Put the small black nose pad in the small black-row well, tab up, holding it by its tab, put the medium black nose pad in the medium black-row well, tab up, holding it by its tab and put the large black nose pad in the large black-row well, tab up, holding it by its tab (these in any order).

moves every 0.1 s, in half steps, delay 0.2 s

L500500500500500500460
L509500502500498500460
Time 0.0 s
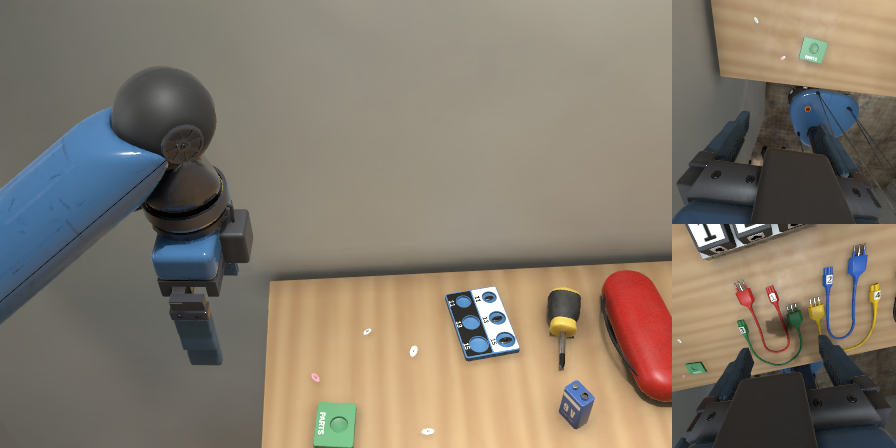C547 R506654284500600500495500400094e436605248 L459654368500600500495500400094e393620331

L524498504501498498460
L550500510500496500460
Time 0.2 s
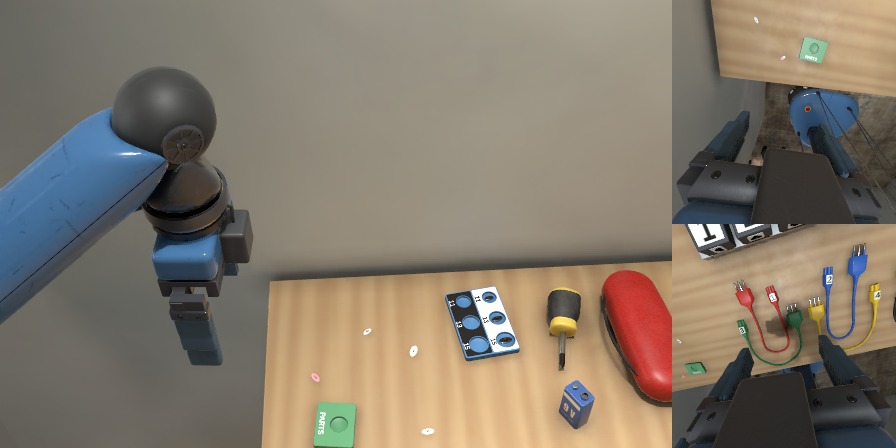C547 R506654284500600500495500400094e436605248 L460654368500600500496500400086e394620331

L578502515499492502460
L596500519500492500460
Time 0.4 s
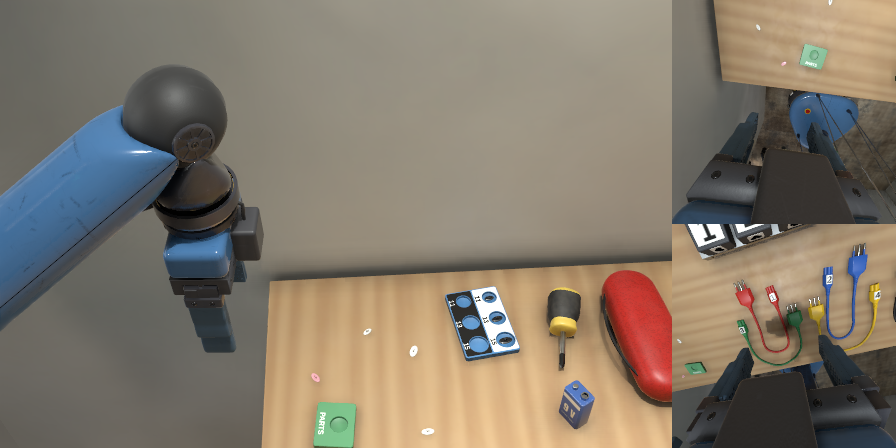C547 R506654284500600500495500400094e436605248 L465654369500600500497500400057e398620333

L600500520500492500467
L598500518500492500500
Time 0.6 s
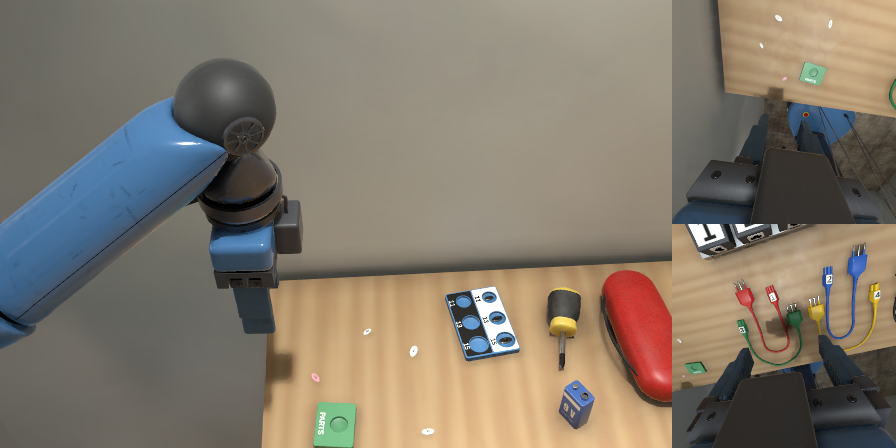C547 R506654284500600500495500400094e436605248 L473654371500600500499500400035e403620336

L598498518499492498500
L598498518499492498500
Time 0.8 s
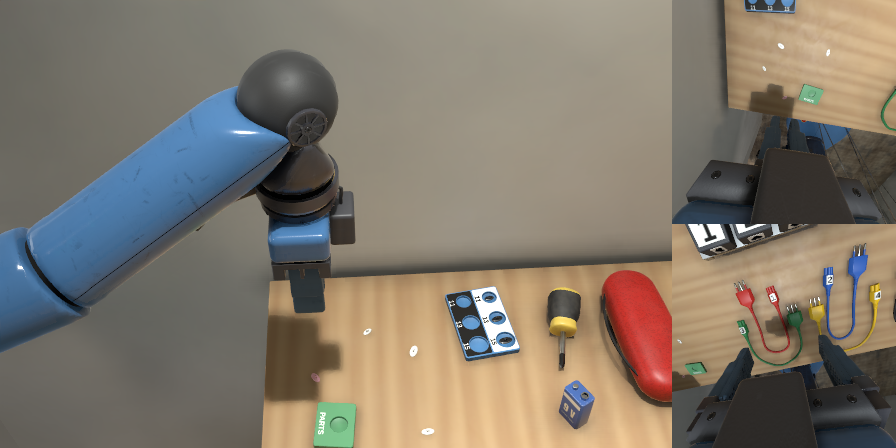C547 R506654284500600500495500400094e436605248 L484655373499600500503500400009e412618340

L598500520501492498500
L598502520501492498500
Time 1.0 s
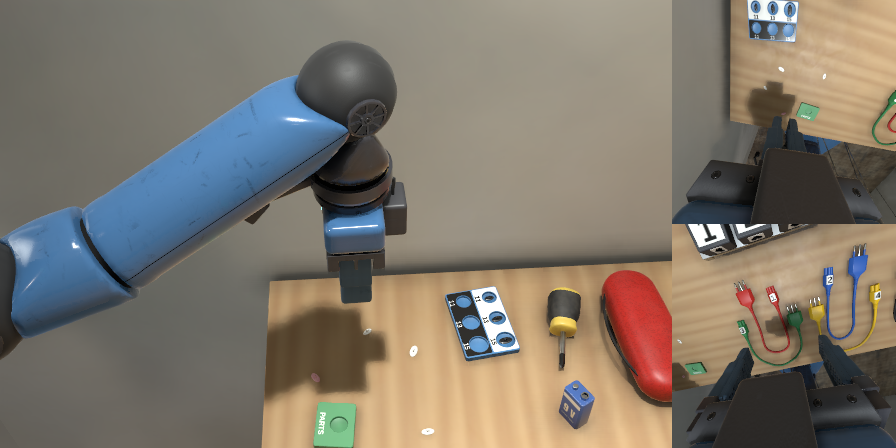C547 R506654284500600500495500400094e436605248 L495655375499600500506500400009e422616343

L598502518499492498500
L596502519499492498500
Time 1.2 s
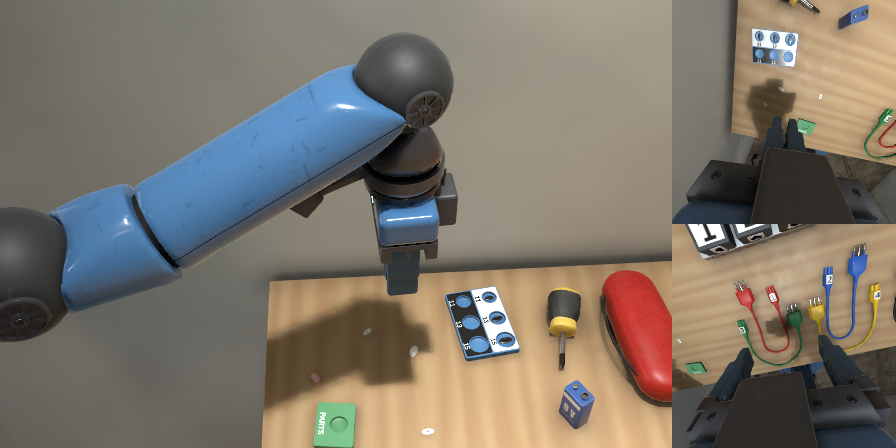C547 R506654284500600500495500400094e436605248 L506655377499600500509500400009e431612347

L594502519499494498500
L576500515501496498500
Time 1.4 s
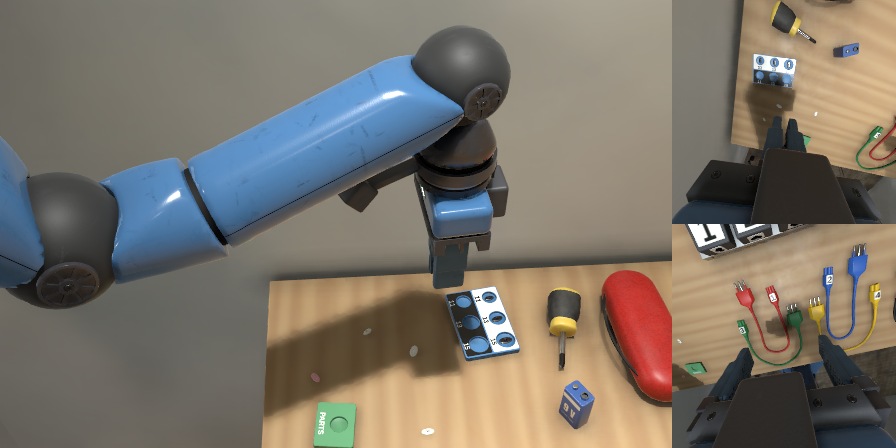C547 R506654284500600500495500400094e436605248 L517655379499600500512500401009e440607350

L548500510
L524500504
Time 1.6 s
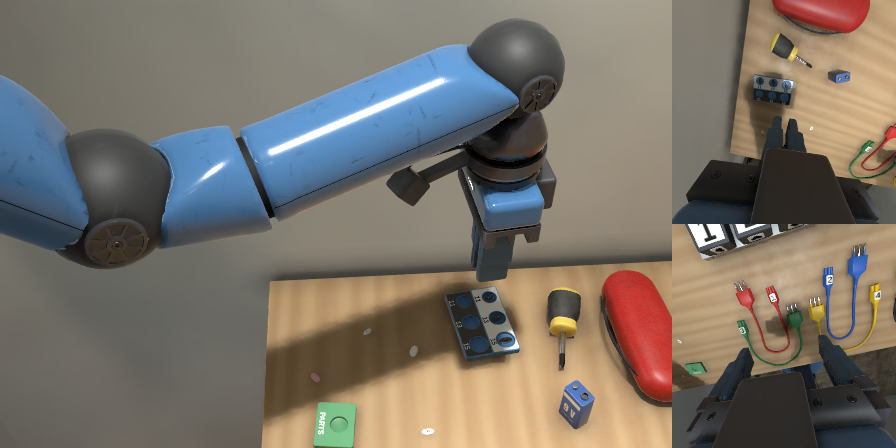C547 R506654284500600500495500400094e436605248 L527655381500600499514500401009e450600352

L509500502500500500500
L500500500
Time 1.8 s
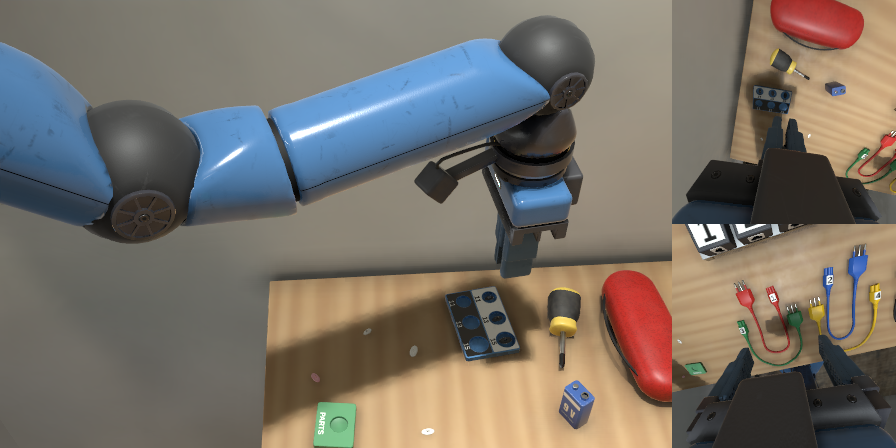C547 R506654284500600500495500400094e436605248 L532656381500600500515500401009e456594354

hold
hold
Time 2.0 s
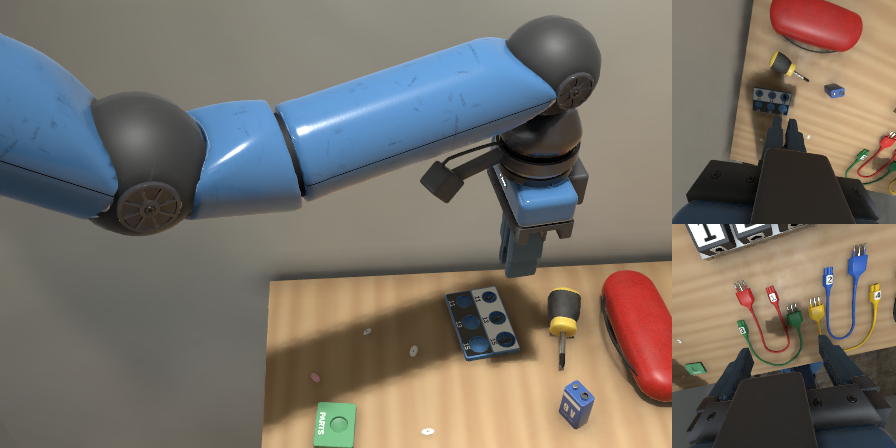C547 R506654284500600500495500400094e436605248 L532656381499600500515500401009e457594354

R500504500 L500504500
R500516500e500518500 L500518500e498520501
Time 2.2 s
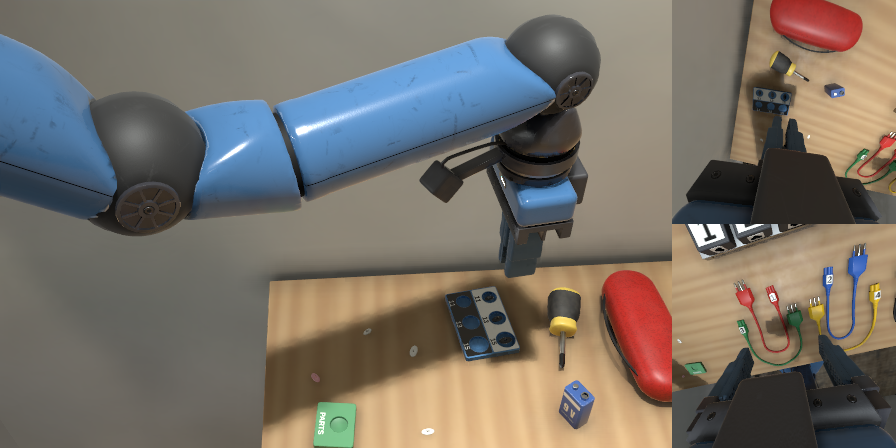C547 R506654284500600500495500400094e436605248 L532656381500600500515500401009e457594354

R500534500e500538500 L498534501e498538501
R500546500e500546500 L498546501e498546501
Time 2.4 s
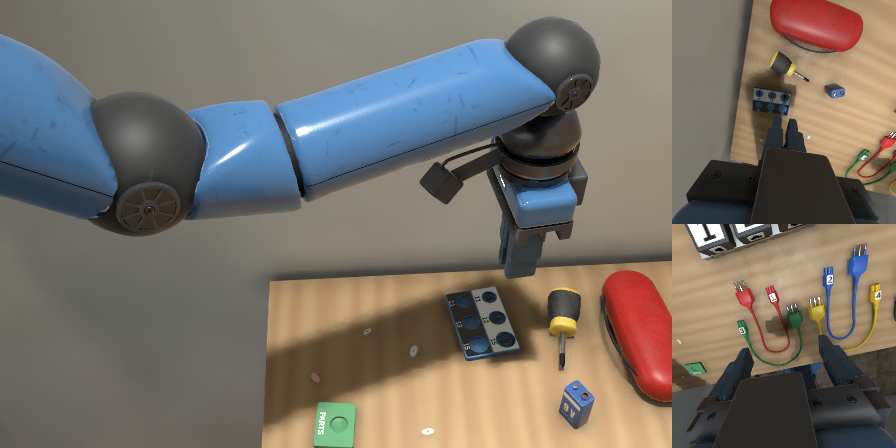C547 R506656284500600500495500400094e436606248 L532658381500600500515500401009e457595354

R500552500e498544499 L501552502e500542500
R500548500e498542499 L500548500e500542500
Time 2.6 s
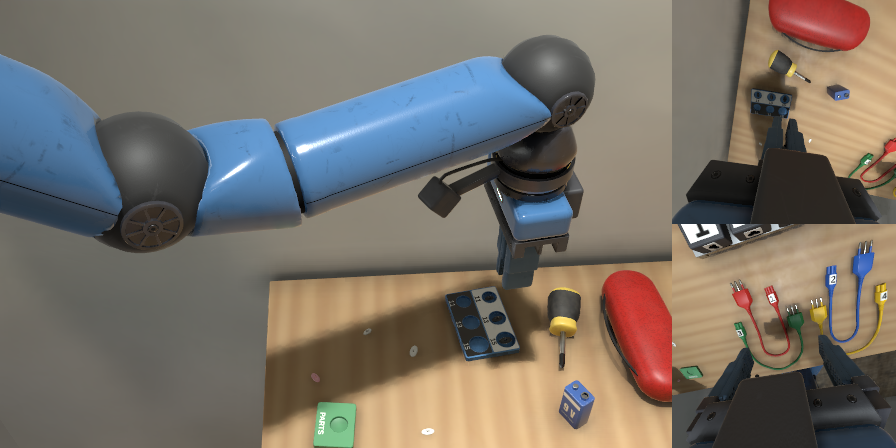C547 R506660284500600500495500400094e436609248 L531661381500600500515500401009e457598354

R500542500e500542500 L500540500e500542500
R498540501e500542500 L500540500e500542500
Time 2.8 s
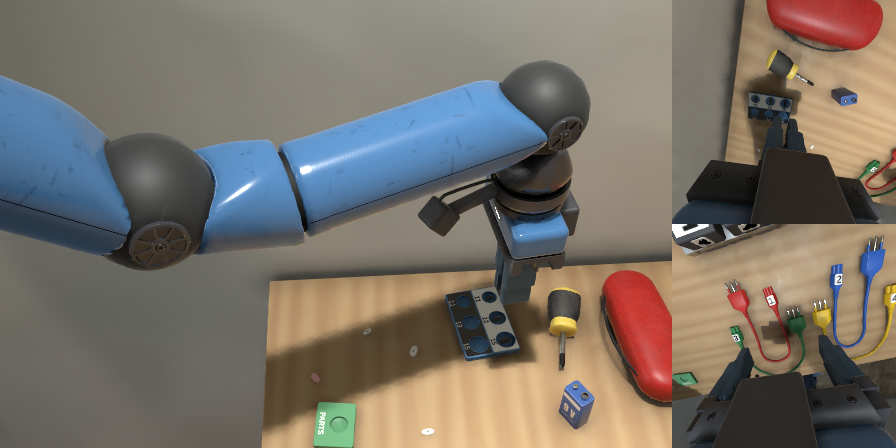C547 R506667284500600500495500400094e435616248 L532669381499600500515500401009e457605354

R498536499e500542500 L500536500e500542500
R500524500e500536500 L500522500e498538501
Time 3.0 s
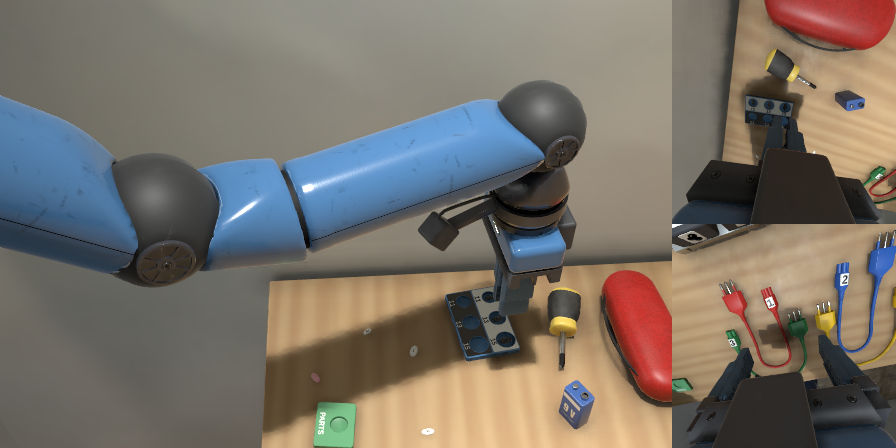C547 R506672284500600500495500400094e435621248 L532673381500600500515500401009e457610354

R500508500
hold
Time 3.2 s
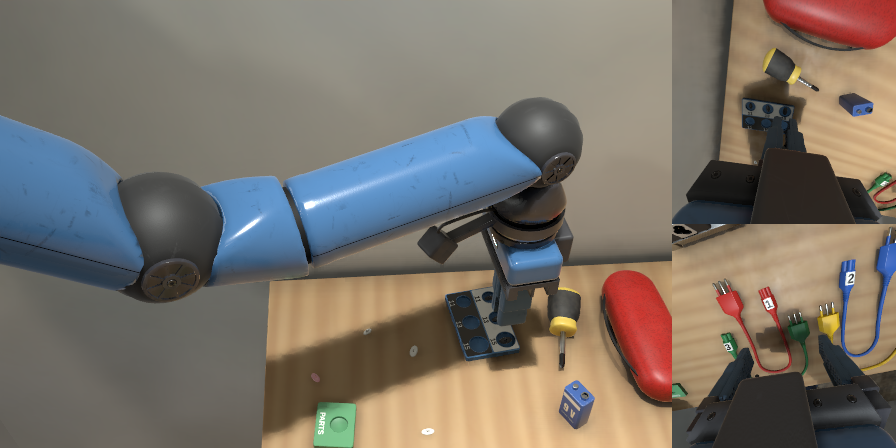C547 R506675284500600500495500400094e435625248 L532676381500600500515500401009e457614354

hold
hold
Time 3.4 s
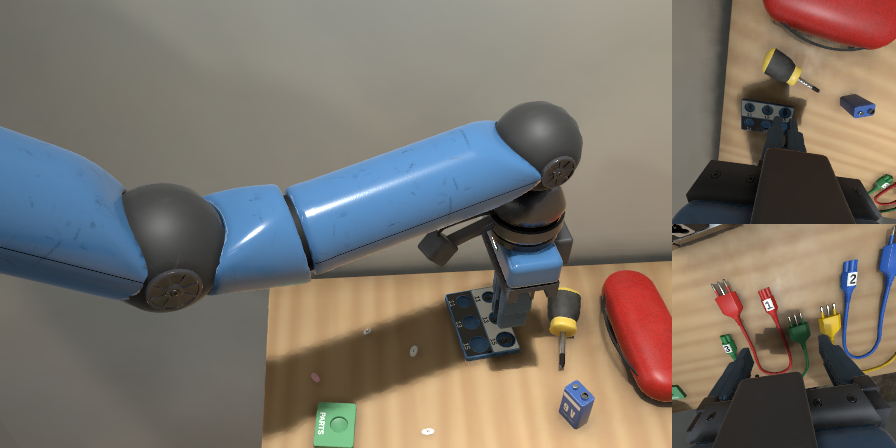C547 R506675284500600500495500400094e436626248 L532676381500600500515500401009e457615354

hold
L499516498500494500500
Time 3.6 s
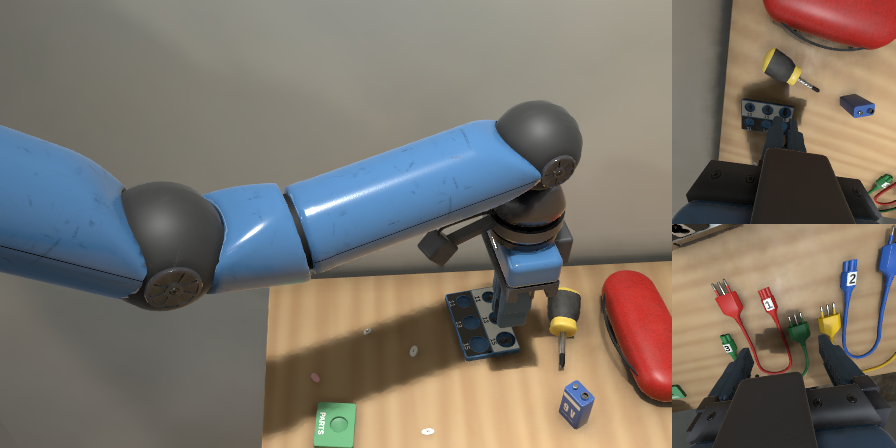C547 R506675284500600500495500400094e435625248 L532676381500600500515500401009e457614354

L501530498500488500500
L501534498500488500500
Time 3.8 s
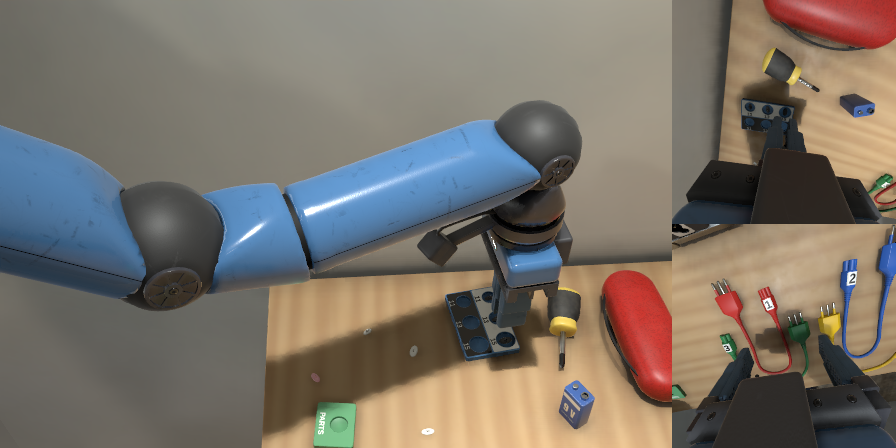C547 R506675284500600500495500400094e435625248 L532677381500600500516500401009e457614354

L499532498499490498500
L498526499
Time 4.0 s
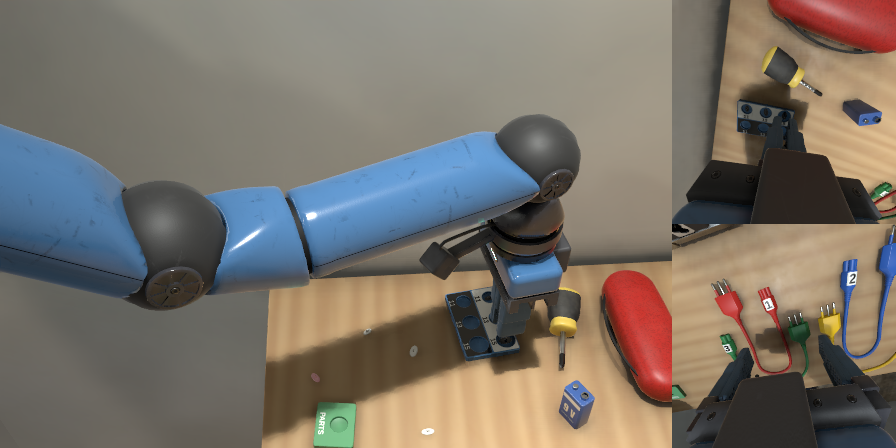C547 R506675284500600500495500400094e435625248 L532681381500600500521500402009e457614354

L498518501500498500500
L500512500
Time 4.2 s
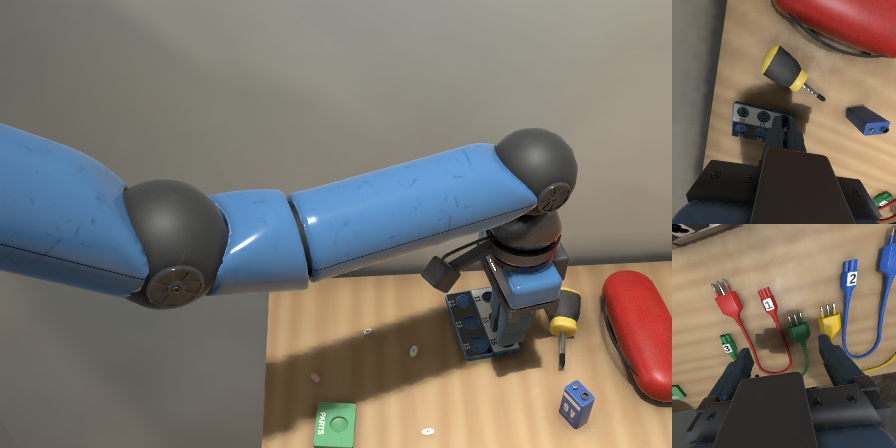C547 R506675284500600500495500400094e435625248 L532685381500600500523500403009e457614354

L500510500
hold
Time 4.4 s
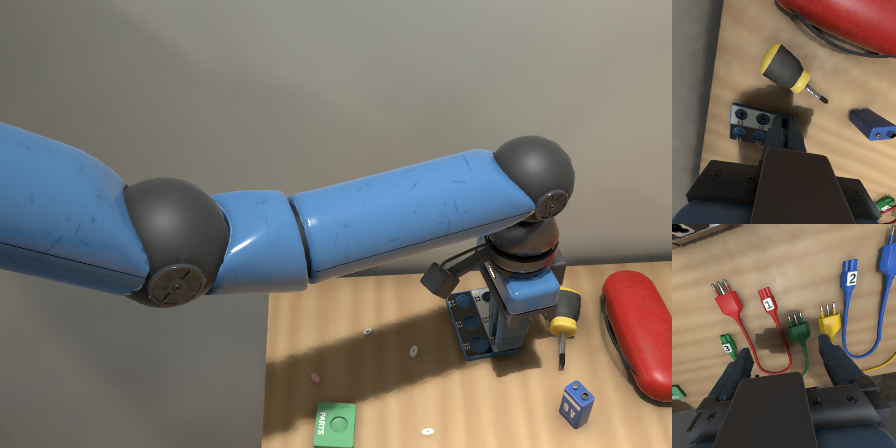C547 R506675284500600500495500400094e435625248 L532686381500600500524500403009e458613354

hold
hold
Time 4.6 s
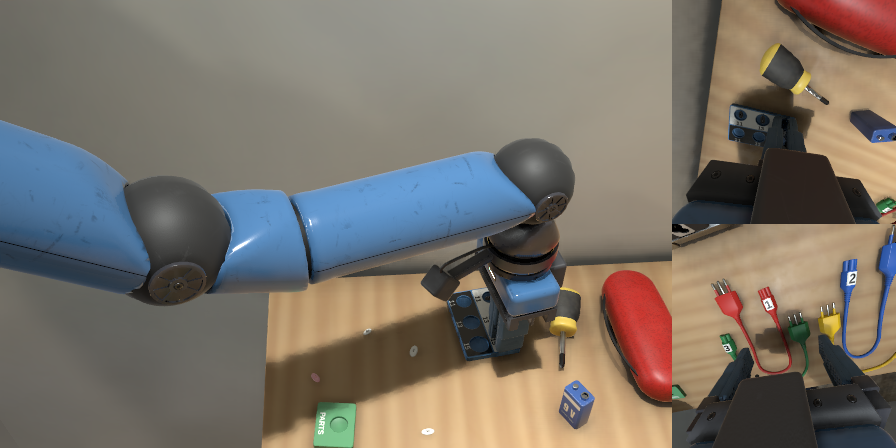C547 R506675284500600500495500400094e435625248 L532686381500600500524500403009e458613354

L500504500500500500491
hold
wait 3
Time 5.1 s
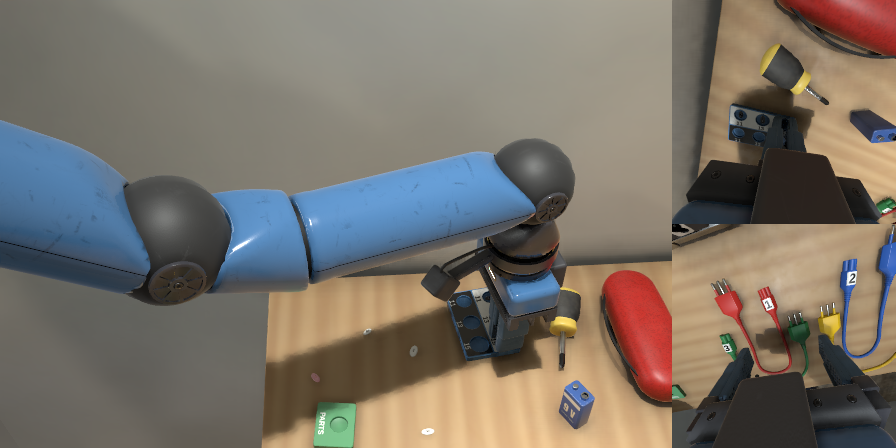C547 R506675284500600500495500400094e435625248 L532686381500600500524500403009e458613354

hold
hold
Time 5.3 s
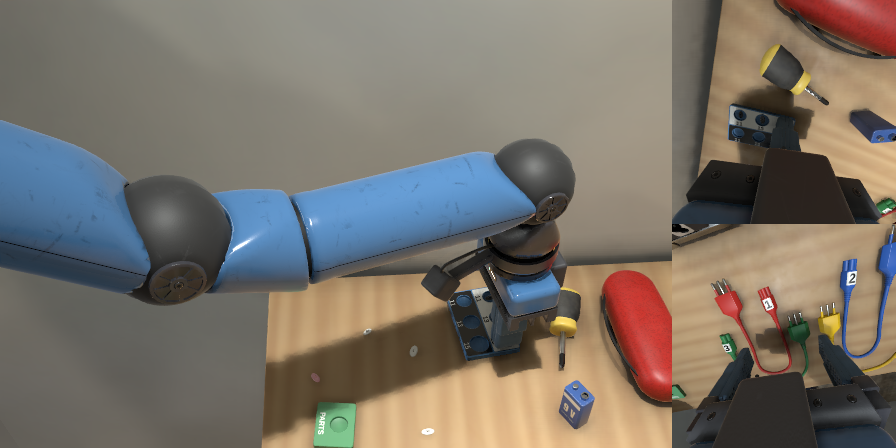C547 R506675284500600500495500400094e435625248 L532686381500600500524500403000e458613354

hold
L498496499
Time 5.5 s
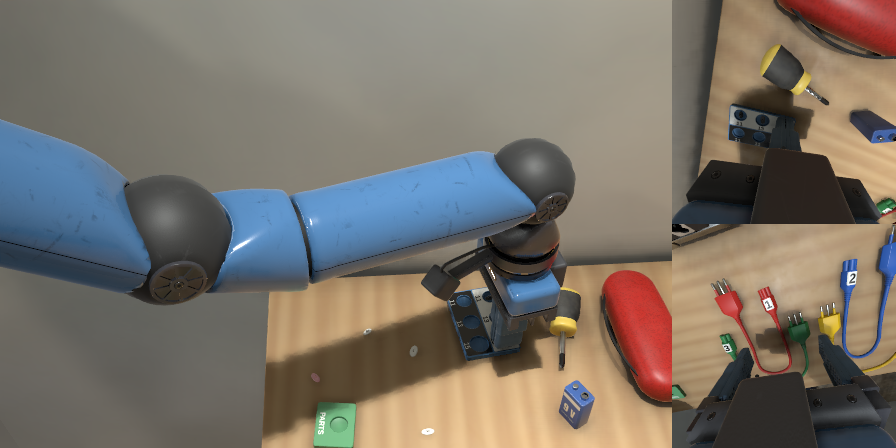C547 R506675284500600500495500400094e435625248 L532686381500600500524500403000e458613354

L498486499
L491482498
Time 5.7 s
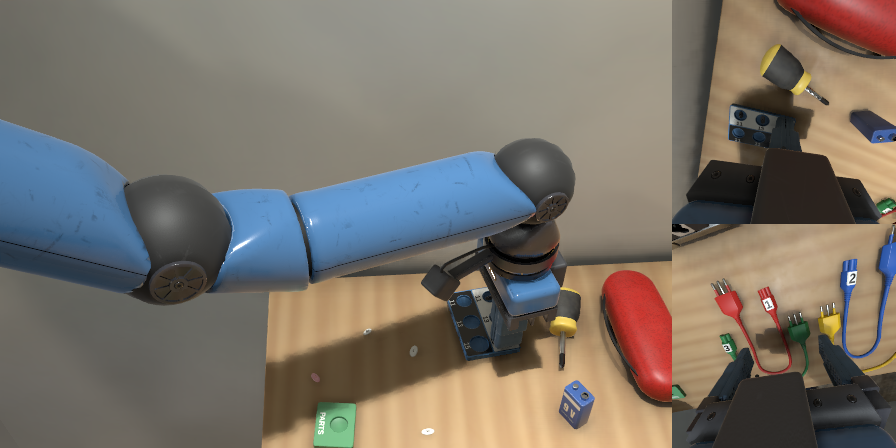C547 R506675284500600500495500400094e435625248 L532686381500600500524500403000e458613354

L481486497
L472492497
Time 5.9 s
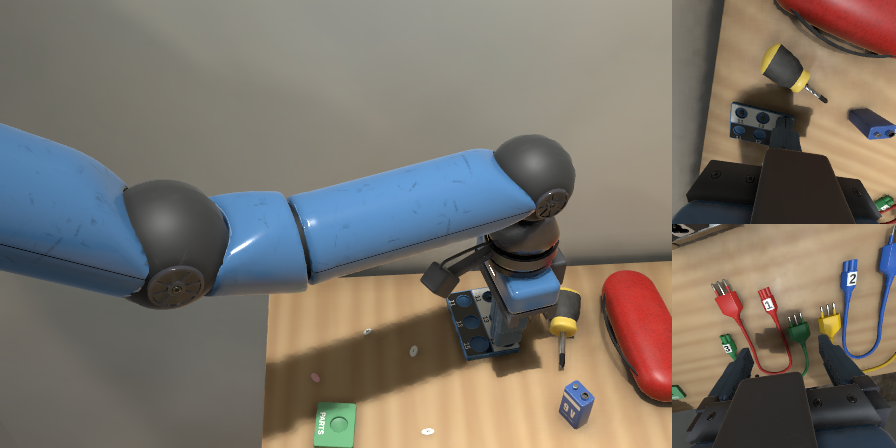C547 R506675284500600500495500400094e435625248 L531684381500600500524500403000e457614354

L470498495
L476504496
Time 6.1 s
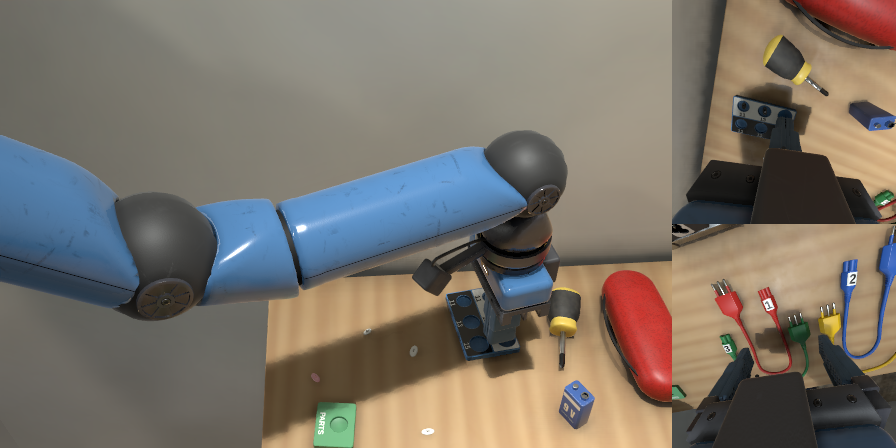C547 R506675284500600500495500400094e436625248 L529683381500600500524500403000e455616353

L485510498
L494512500
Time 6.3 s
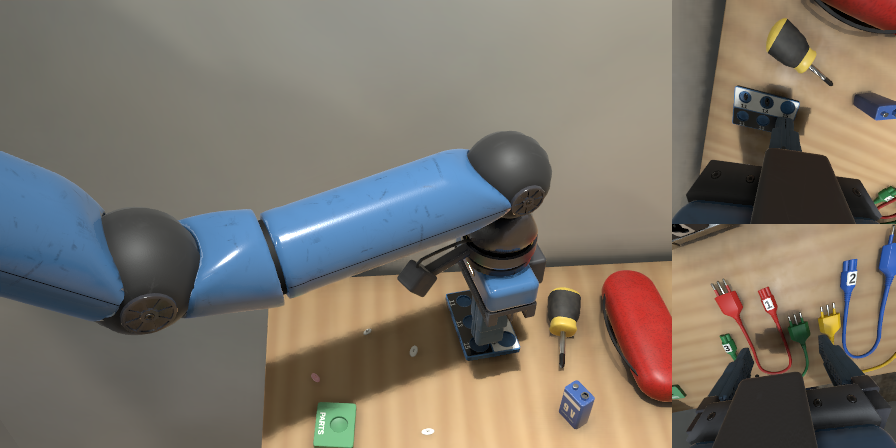C547 R506675284500600500495500400094e435625248 L526683380500600500524500403000e451619353

L498510499
L500506500
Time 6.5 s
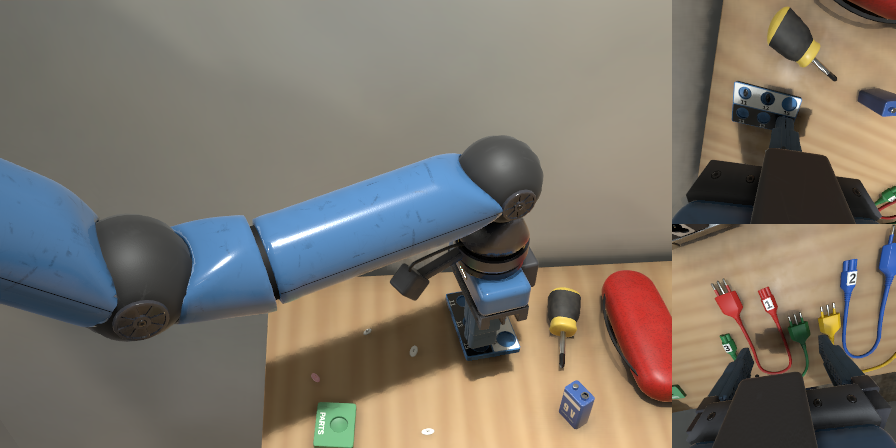C547 R506675284500600500495500400094e435625248 L524685380500600500524500403000e449621352

L500504500
hold
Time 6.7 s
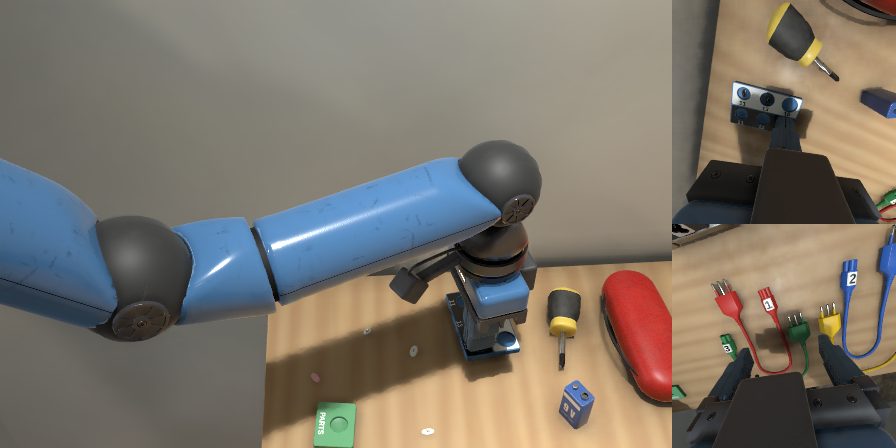C547 R506675284500600500495500400094e435625248 L524685380500600500524500403000e449621352

hold
L500500500500500500510
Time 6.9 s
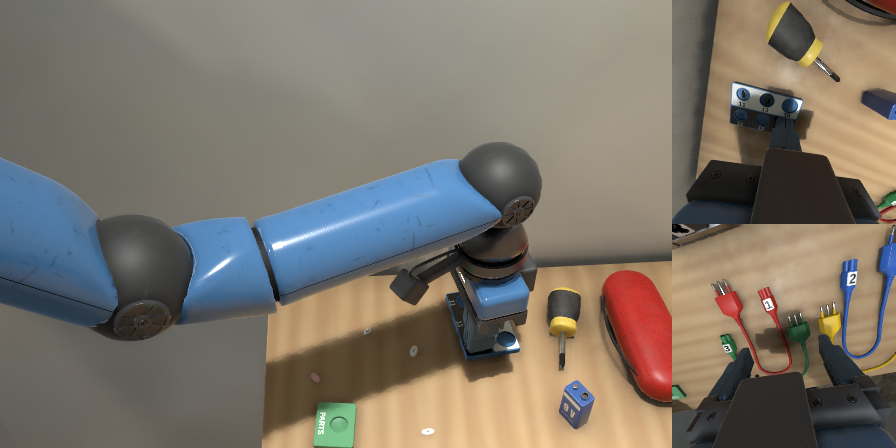C547 R506675284500600500495500400094e435625248 L524686380500600500524500403000e450621352

L500500500500500500509
hold
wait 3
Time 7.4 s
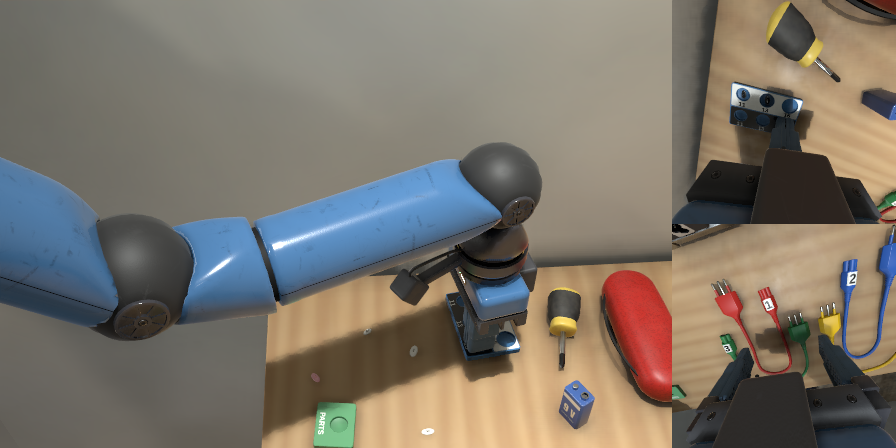C547 R506675284500600500495500400094e435625248 L524686380500600500524500403000e450621352

hold
hold
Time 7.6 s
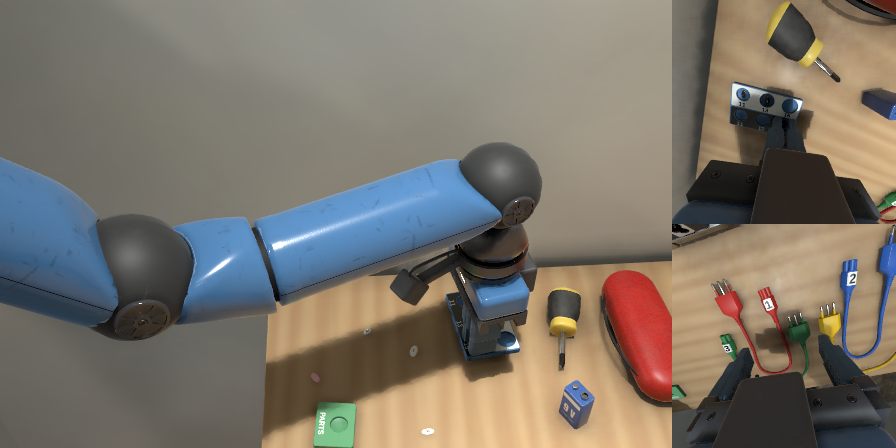C547 R506675284500600500495500400094e435625248 L524686380500600500524500403008e450621352

L498494499
L500488500
L504486507500498500500
L510488514500494500500
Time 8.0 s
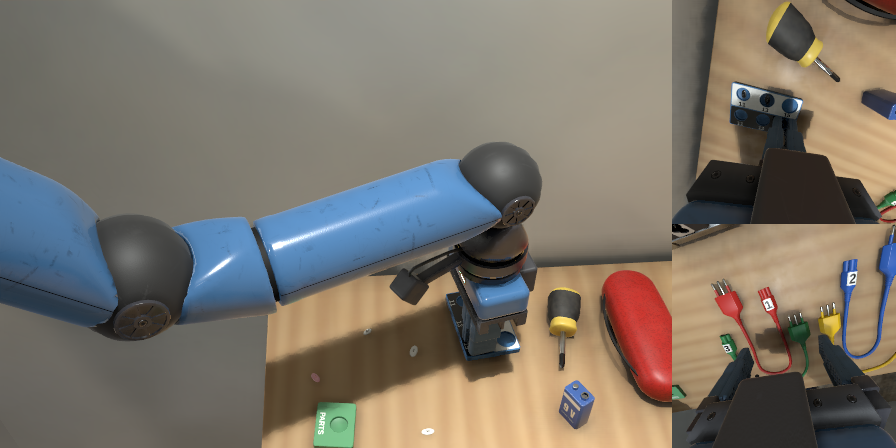C547 R506675284500600500495500400094e435625248 L524685380500600500524500403008e450621352

L516492523500490500500
L520494528500490500500
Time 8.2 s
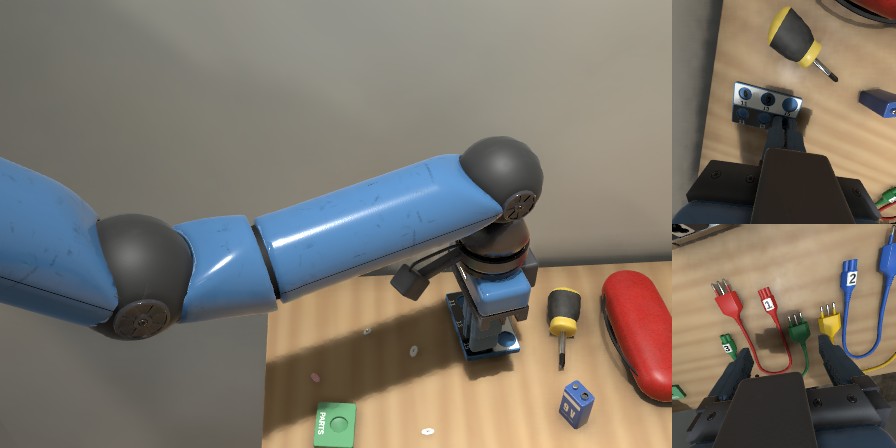C547 R506675284500600500495500400094e435625248 L525684381500600500524500403008e450620353

L520498528500490500500
L517502525500490500500
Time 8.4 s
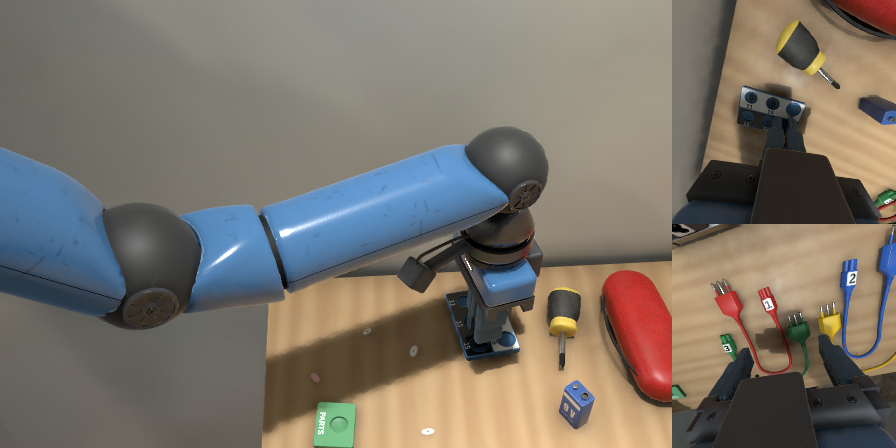C547 R506675284500600500495500400094e435625248 L527683383500600500528500404008e452618354

L513508517
L506514509500496500500
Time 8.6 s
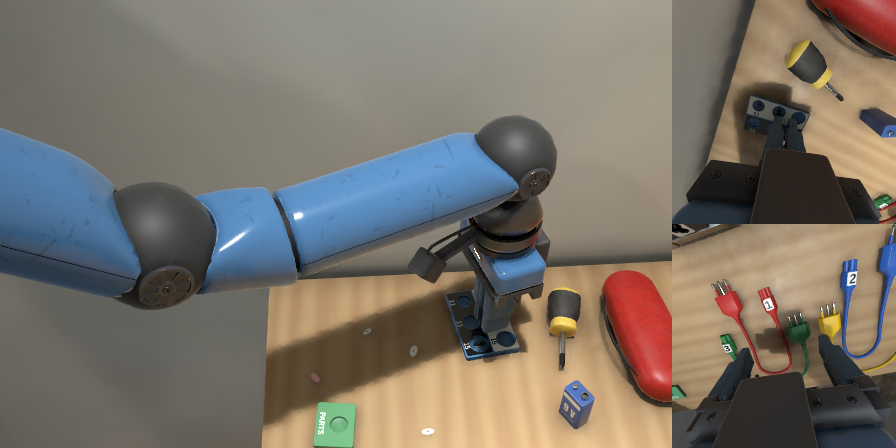C547 R506675284500600500495500400094e435625248 L529683387500600500532500405008e457613357

L503516503
L501514502
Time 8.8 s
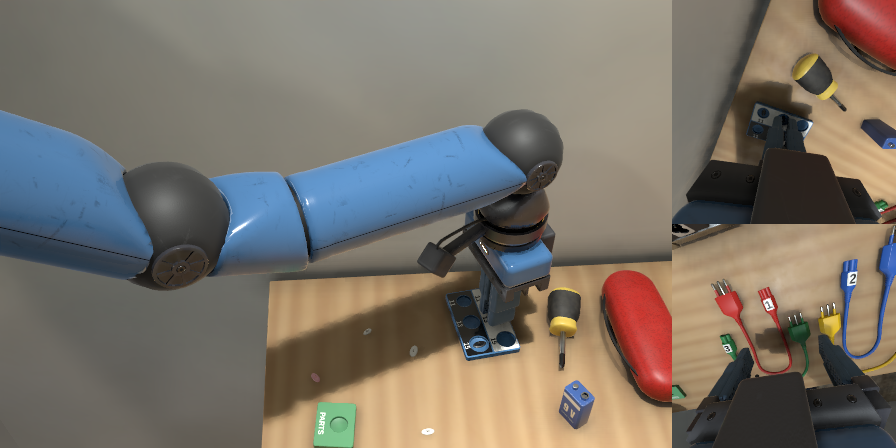C547 R506675284500600500495500400094e435625248 L530684388500600500534500406008e458612358

hold
hold
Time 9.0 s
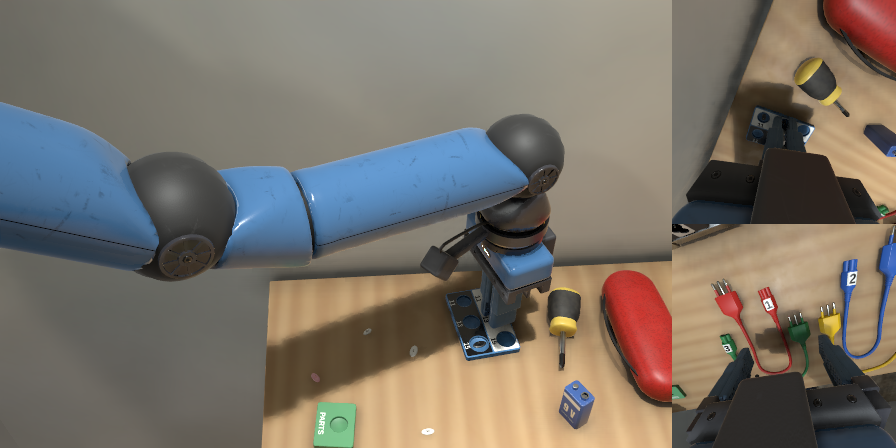C547 R506675284500600500495500400094e435625248 L531686389500600500535500406008e459611358

hold
L500506500500500500492
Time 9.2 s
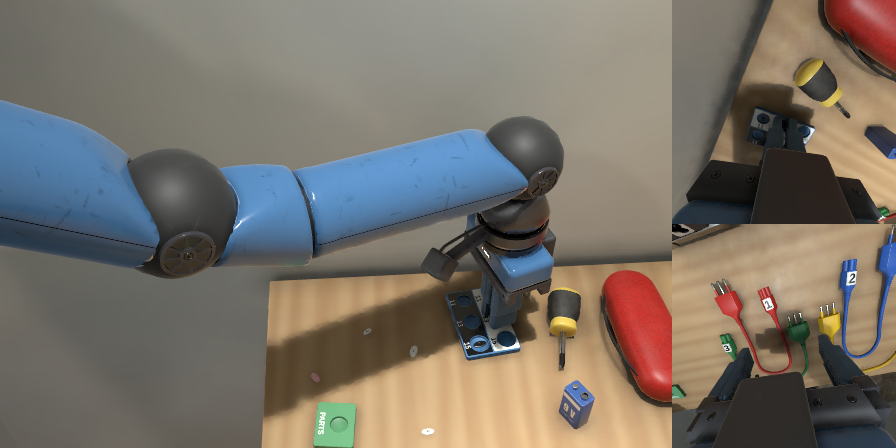C547 R506675284500600500495500400094e435625248 L531686389500600500535500406008e459610359

hold
hold
hold
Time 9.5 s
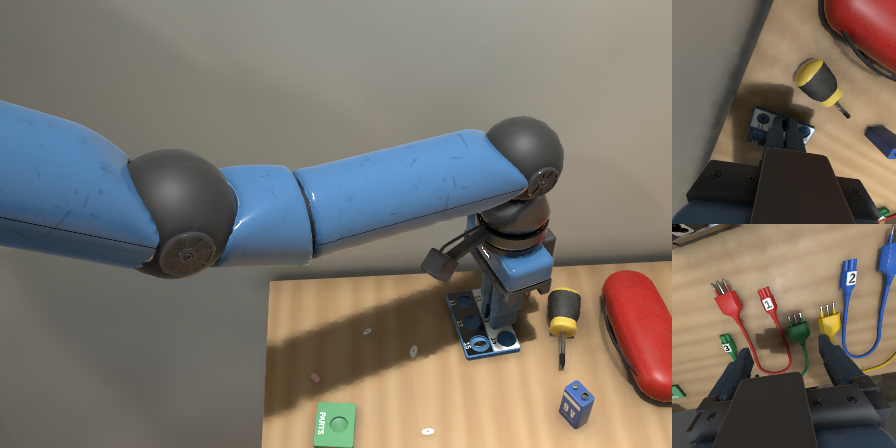C547 R506675284500600500495500400094e435625248 L531686389500600500535500406008e459610359

hold
L498506499
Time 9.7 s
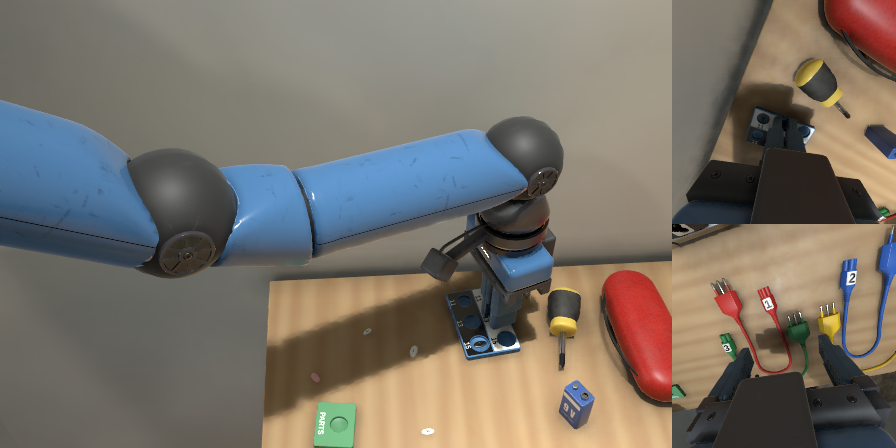C547 R506675284500600500495500400094e435625248 L531686389500600500535500406002e459610359

hold
hold
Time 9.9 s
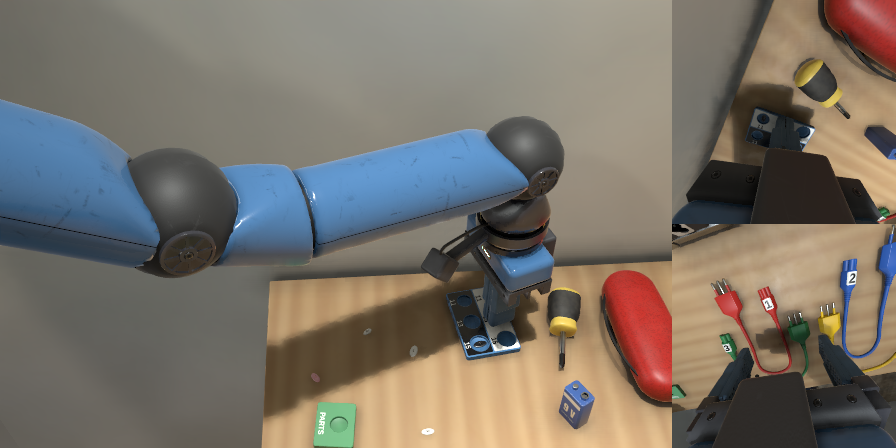C547 R506675284500600500495500400094e435625248 L531686389500600500535500406000e459610359

L498496499
L496486499
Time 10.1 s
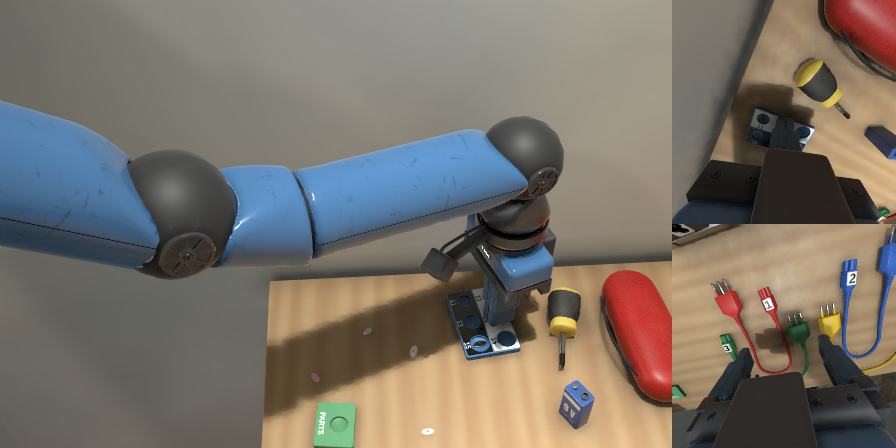C547 R506675284500600500495500400094e436625248 L531686389500600500535500406000e459611359

L491482498
L483486496
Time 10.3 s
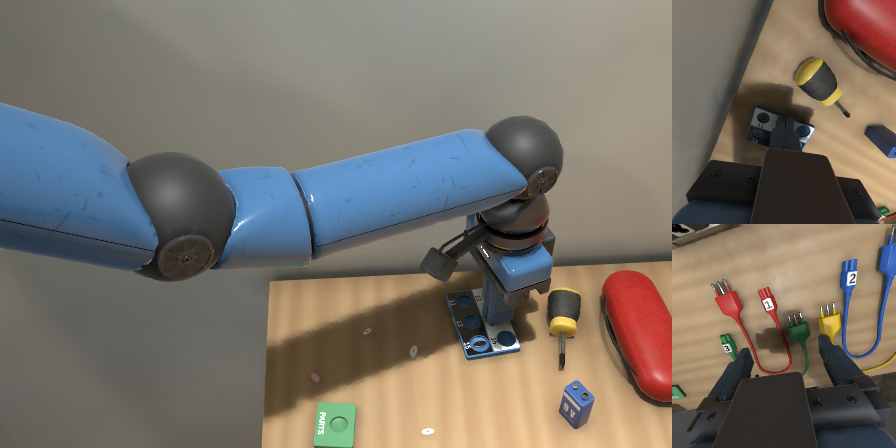C547 R506675284500600500495500400094e435625248 L531685389500600500535500406000e459611358

L474492494
L467498494
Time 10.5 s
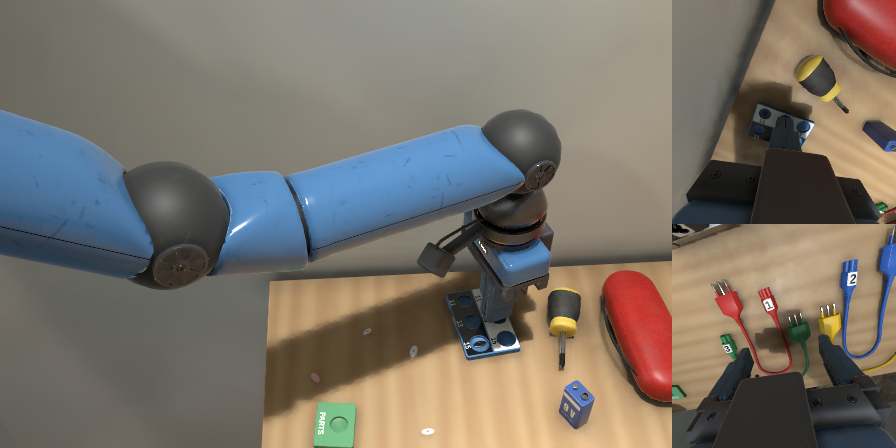C547 R506675284500600500495500400094e435625248 L529684388500600500535500406000e457613358

L474504496
L485510498
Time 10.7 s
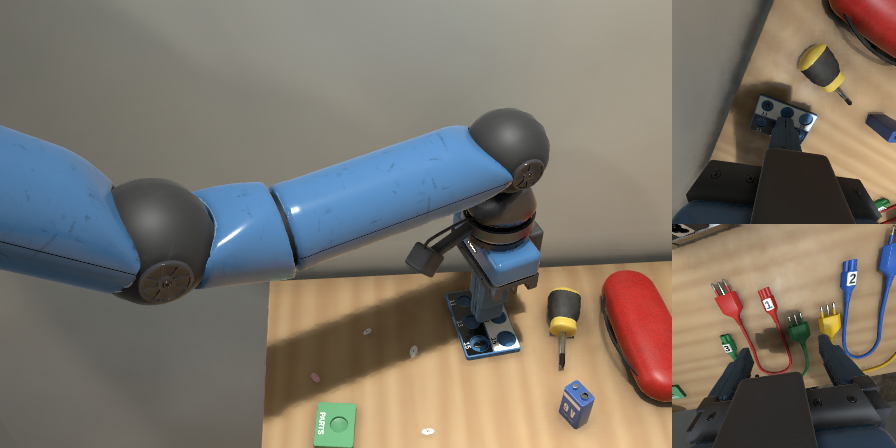C547 R506675284500600500495500400094e436625248 L526683388500600500535500406000e454616357

L494512500
L498510501
